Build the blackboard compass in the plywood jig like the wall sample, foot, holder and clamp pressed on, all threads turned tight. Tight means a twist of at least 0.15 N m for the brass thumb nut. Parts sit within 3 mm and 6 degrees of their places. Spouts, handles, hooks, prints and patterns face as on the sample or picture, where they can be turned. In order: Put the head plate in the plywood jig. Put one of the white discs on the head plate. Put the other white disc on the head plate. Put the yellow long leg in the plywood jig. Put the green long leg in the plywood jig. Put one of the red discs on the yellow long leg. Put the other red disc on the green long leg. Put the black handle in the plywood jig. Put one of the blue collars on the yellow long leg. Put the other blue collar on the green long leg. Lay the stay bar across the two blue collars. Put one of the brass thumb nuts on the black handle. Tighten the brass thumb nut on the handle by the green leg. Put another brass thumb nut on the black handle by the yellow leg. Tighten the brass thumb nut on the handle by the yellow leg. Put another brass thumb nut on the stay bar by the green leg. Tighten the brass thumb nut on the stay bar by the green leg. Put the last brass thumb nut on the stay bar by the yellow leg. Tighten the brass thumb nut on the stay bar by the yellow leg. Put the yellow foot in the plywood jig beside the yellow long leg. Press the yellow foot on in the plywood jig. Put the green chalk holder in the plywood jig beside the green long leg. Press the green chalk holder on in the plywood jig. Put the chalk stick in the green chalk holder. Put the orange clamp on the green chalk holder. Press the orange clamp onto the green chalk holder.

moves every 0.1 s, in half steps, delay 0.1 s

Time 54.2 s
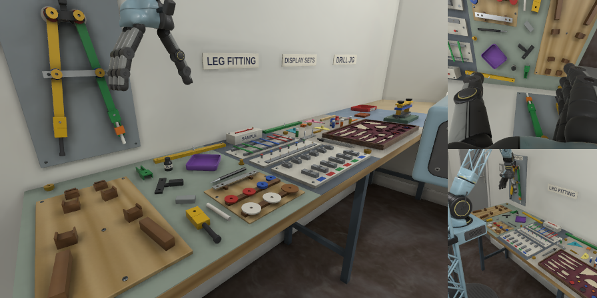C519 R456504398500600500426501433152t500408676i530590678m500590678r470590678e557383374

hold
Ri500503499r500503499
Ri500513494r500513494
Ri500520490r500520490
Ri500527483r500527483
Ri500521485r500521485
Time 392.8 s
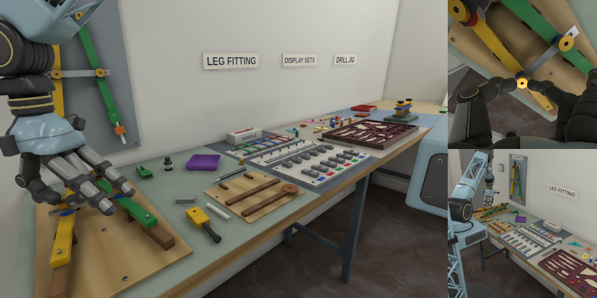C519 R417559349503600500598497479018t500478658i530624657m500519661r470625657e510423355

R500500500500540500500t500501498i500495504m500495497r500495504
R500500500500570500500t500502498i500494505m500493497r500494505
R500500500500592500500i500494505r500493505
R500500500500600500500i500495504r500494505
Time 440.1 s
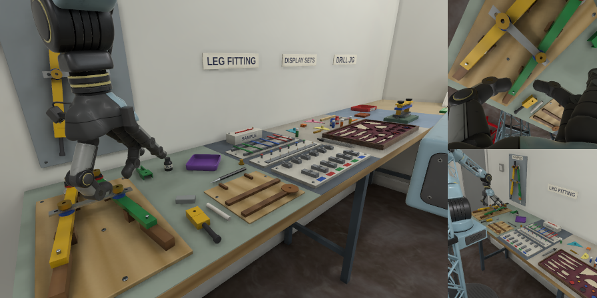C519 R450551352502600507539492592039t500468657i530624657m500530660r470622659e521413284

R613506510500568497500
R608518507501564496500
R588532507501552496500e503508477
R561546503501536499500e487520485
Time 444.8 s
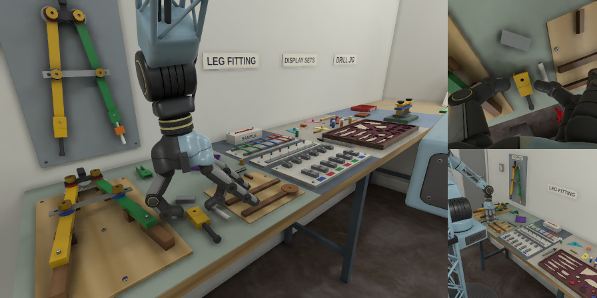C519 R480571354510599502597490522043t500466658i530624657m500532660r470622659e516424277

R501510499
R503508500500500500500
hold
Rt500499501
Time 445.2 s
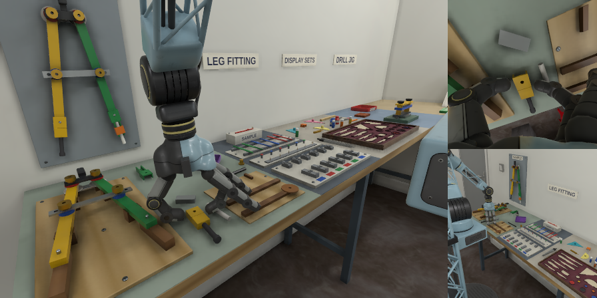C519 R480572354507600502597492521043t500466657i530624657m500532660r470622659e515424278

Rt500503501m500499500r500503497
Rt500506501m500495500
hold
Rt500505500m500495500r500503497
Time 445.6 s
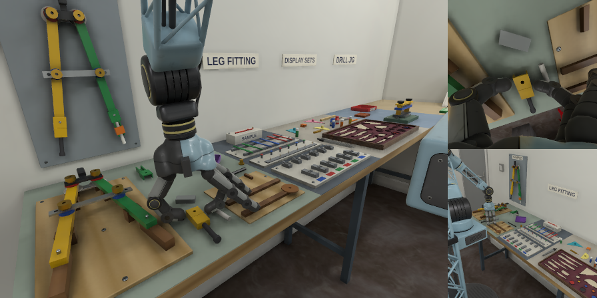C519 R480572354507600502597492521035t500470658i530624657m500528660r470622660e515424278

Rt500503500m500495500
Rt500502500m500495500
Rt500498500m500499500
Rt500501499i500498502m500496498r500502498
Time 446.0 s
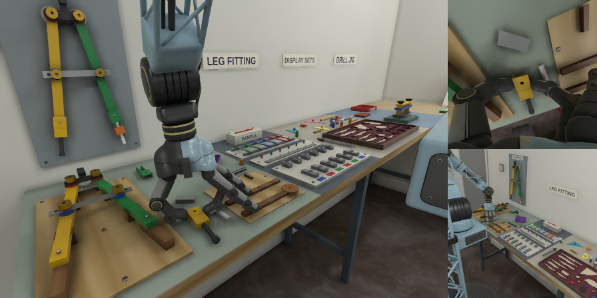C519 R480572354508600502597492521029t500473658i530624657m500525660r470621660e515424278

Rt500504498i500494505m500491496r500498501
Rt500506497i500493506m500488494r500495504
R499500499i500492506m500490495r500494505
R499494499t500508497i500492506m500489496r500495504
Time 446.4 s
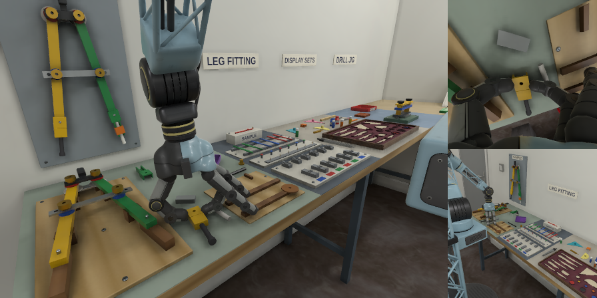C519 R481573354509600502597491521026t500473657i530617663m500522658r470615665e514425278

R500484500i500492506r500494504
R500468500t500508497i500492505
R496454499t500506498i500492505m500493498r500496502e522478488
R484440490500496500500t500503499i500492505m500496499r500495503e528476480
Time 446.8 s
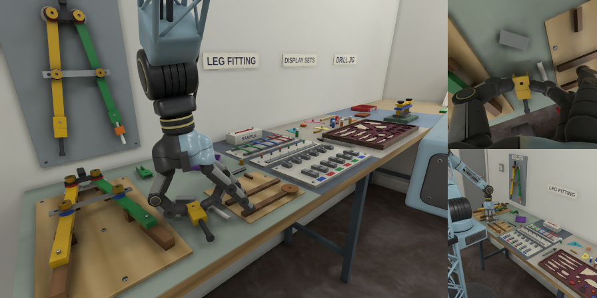C519 R480568354509600503597491521025t500474657i530608669m500522659r470609669e516423277

R471434478500494500500i500492505r500494504
R449440461500490500500t500504499i500491504m500494498r500493504
R431456450499486499500t500505498i500494503m500492497r500497502
R419476443499484499500t500506497i500495502m500491496e504516473
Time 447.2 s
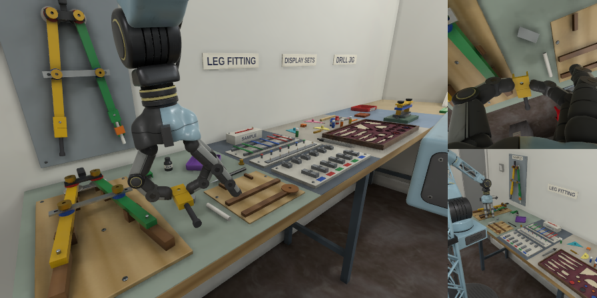C519 R473556348509600503596491526026t500474657i530598675m500523660r470602674e522418273

R416488440500484500500t500507497m500490495r500499500e495524473
R417496439499482501500m500488495r500500499e491528477
R416498440499482501500m500490496r500499500
R421502443499484501500t500506498m500491497r500496502
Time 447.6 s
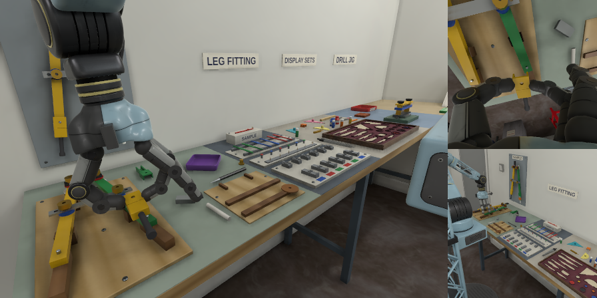C519 R453553334509600504591490539025t500474657i530595676m500522659r470601673e521424267

R427502449499486501500t500505498m500493497r500495502
R443508458499490501500t500504498m500494498
R457514469499492501500t500505498m500493497r500497501
R476518482m500491497r500498501
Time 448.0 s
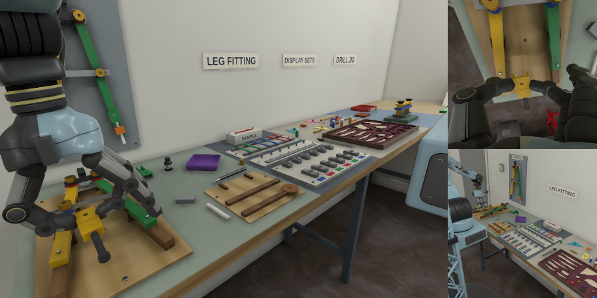C519 R442554326509600505588490546026t500474657i530595676m500523660r470596676e519428265

R489516494499498501500t500503499i500499501m500495498r500498501
R497510500
hold
hold
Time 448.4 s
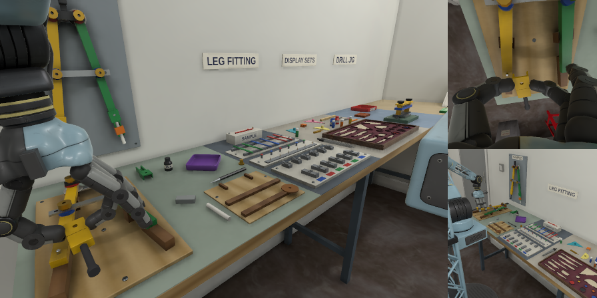C519 R439557324508600504588491547026t500474658i530594677m500523660r470594677e517431266

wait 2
R497500497497504500500
R490502493493510499500
R480504489487520496500e478518517
R473506488484528496500i500501499m500494498
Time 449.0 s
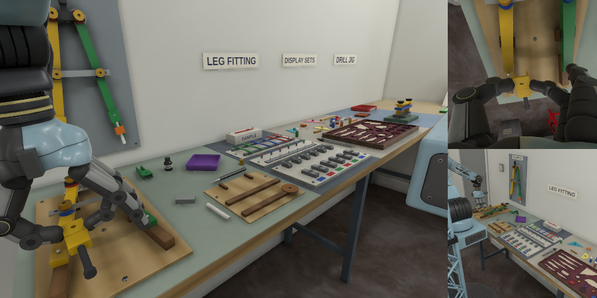C519 R438557324508600502589492545026t500474658i530594677m500523660r470594677e516431267

R473512488484526496500t500505498m500493497
R479518490486520497500m500491496
R489522494492512500500t500506497m500490496
R497520497t500507497m500489495
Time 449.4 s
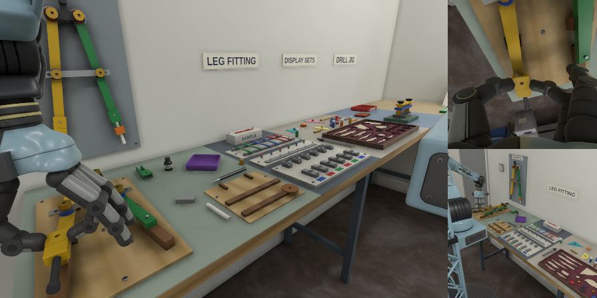C519 R433560321511599490595493530026t500474657i530595676m500523660r470594677e510435272

R501518499t500506497m500491496
R500516500500500500500t500503498i500499501m500495498
R501516501t500503499
R500512500i500499500
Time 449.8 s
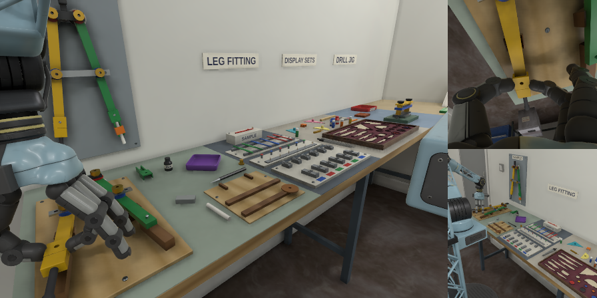C519 R433564320510599489596493527025t500474657i530595676m500522660r470594677e509437272

R500508500m500495498
R500502500
hold
hold
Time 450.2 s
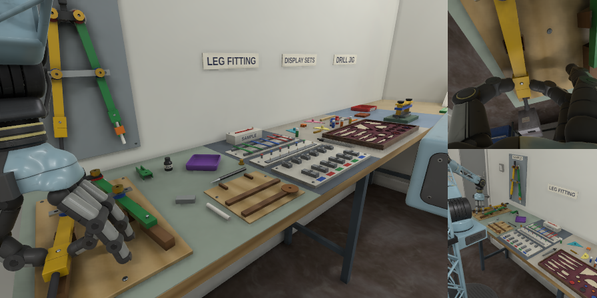C519 R432566320510599489596493527026t500474657i530594676m500523660r470594677e508438273

Rt500503499m500496499
Rt500501500m500499500
Rt500499500m500501500
hold
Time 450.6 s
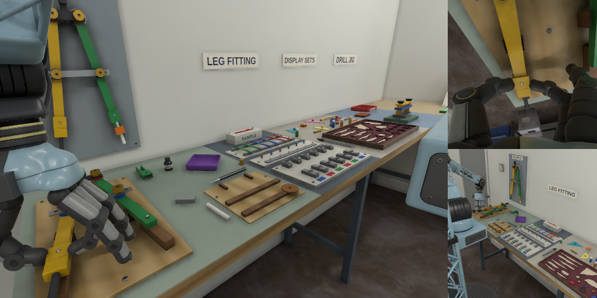C519 R433565320510599489596493527026t500474658i530594676m500523660r470594677e508438273

Rt500499500
Rt500498500m500501500
Rt500496500i500502499m500503500r500502499
Rt500495500m500505500
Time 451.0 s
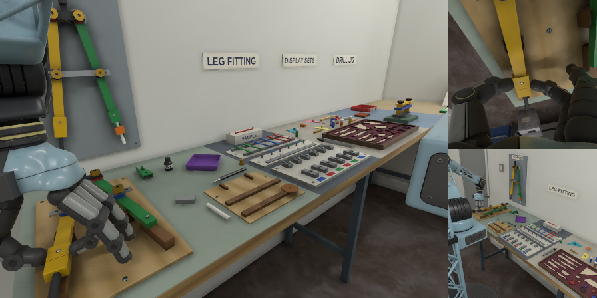C519 R433565320510599489596493527029t500472658i530594676m500525660r470594677e508438273

Rt500497500i500508496r500508496
Ri500515492r500518490
Ri500522487r500520488
Ri500518488r500518488
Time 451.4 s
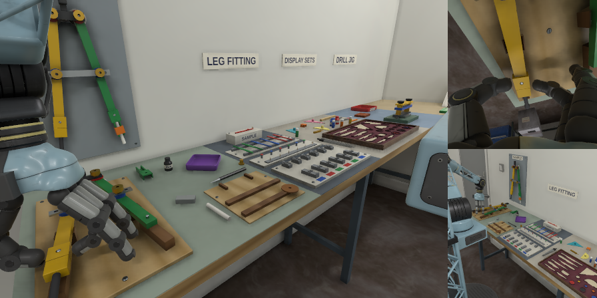C519 R433565320510599489596493527038t500468657i530605670m500529660r470607670e508438273

Ri500513490r500512491
Ri500508494r500508494
R500500500500498500500
R500500500500490500500i500502498r500502498
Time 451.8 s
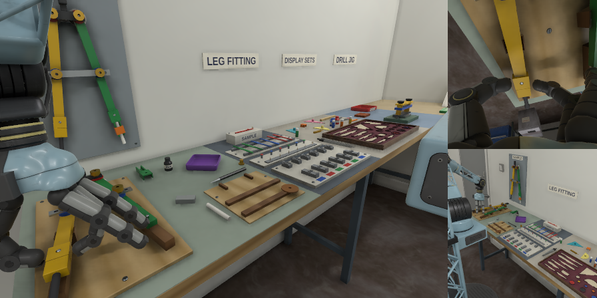C519 R433565320510599489596493527038t500468657i530622659m500529660r470622659e508438273

R500500500500478500500
R500500500500468500500i500501499r500503497
R500498500500464500500e501500499
R500500500501462501500
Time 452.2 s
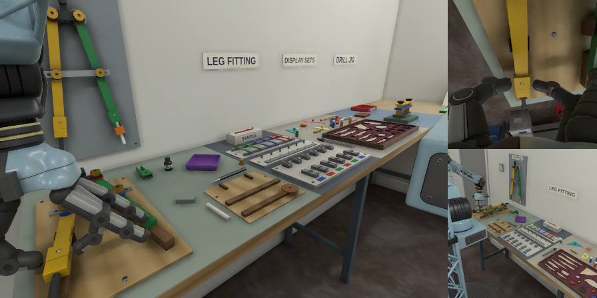C519 R432566320512599490591493540038t500468657i530624657m500529660r470622660e508438273

R501500499501462501500
R501500499501462501500
R500498500500462500500
R500498500500462500500
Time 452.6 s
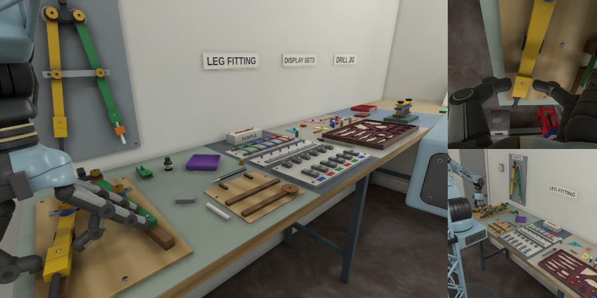C519 R433566320513599495575493566038t500468657i530625657m500529660r470622659e509437274

R500500500500462500500e503496500
R500500500500462503500
R500500500500462503500
R501498501501462501500
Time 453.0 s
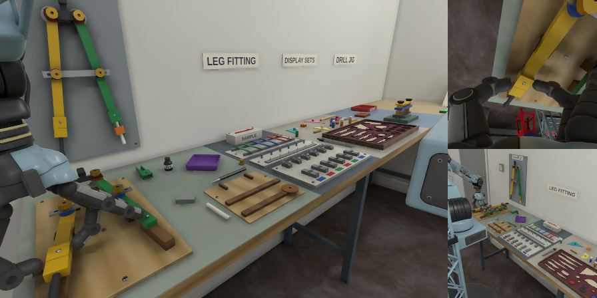C519 R432566320514599498556494582038t500468657i530625657m500529660r470622659e509436274

R501498499500462500500
R500500497500462500500e504494499
R500500500500462500500t500501500m500498499
R500500500501462501500r500503497
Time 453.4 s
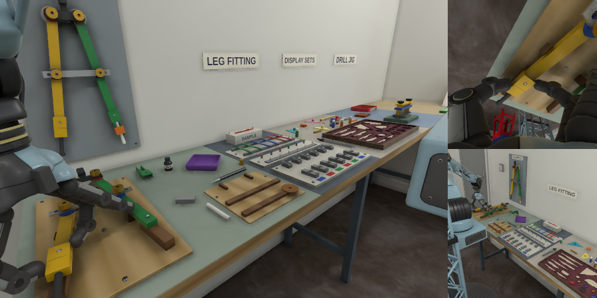C519 R432565320513599502532494595042t500467658i530625657m500532661r470622659e510434275

R503500500499462501500t500505499i500497503m500491497r500501499
R506500500499460501500t500508497i500493506m500485494r500497502
R504502501500456500500t500512496m500480492r500494505
R504504501500452500500t500515495i500493506m500478491r500493506
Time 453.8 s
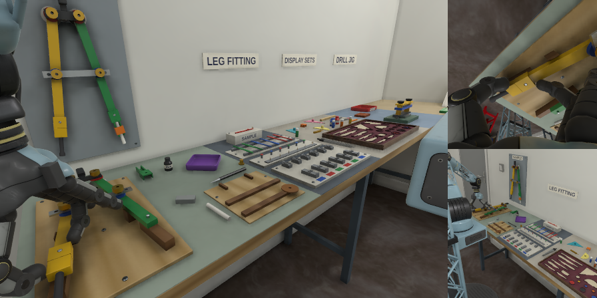C519 R432565320511599505507495600054t500461660i530623659m500538663r470617663e511431275

R504506501499446499500t500517494i500492506m500476490r500495504e503490508
R503508503499438499500i500492506r500495503
R500510503499434499500r500496503
R494510506497434500500t500518495i500492506m500475490
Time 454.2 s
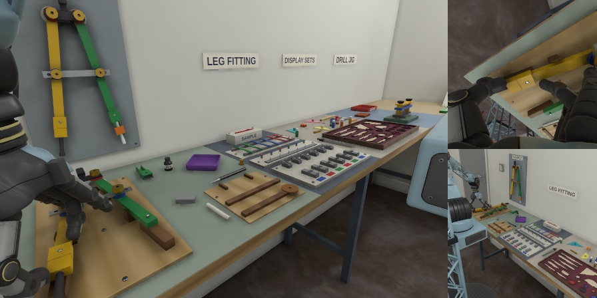C519 R434564319509599508486493599062t500458660i530619662m500544665r470608670e513428275

R490512504496428499500t500514496m500480492r500504497
R490512504497414497500t500513497i500492506m500482493r500506495
R490514504497400494500i500494504r500507494
R490514504497384492500t500515497i500496503r500509494
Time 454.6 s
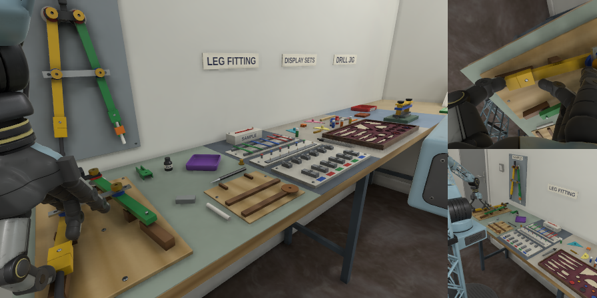C519 R434564320506599508484493598062t500457659i530617664m500542665r470608670e515430271

R489508514496370496500i500494504r500509493
R486504526494354497500t500507500i500494504r500508494e493434608
R494504503500504500500i500495504m500458494e499502501 B500500500
R485510504501510501500i500495504m500462493r500505496e489484534 B501500497
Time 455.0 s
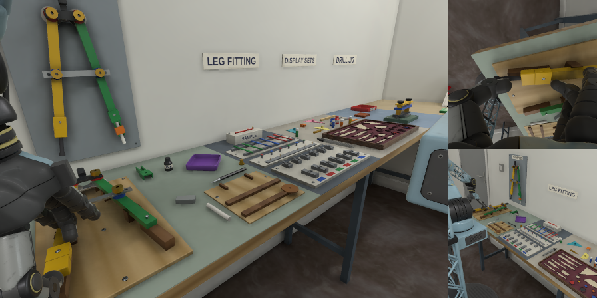C519 R438564313510599510470494595070t500470655i530617663m500563665r470612667e517433264

R495508468497510500500i500497502
R498512476
R501512490
R500512489494498500500t500502501i500501499m500480495
